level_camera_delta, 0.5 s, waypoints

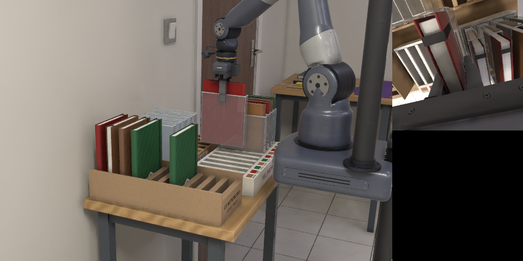R 98 334 1555, -1 100 0, 41 0 91, 23. Base. Camera 564, 0 28 96, 100 -2 0

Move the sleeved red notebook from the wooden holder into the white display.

R555501474500500499498 B500500500
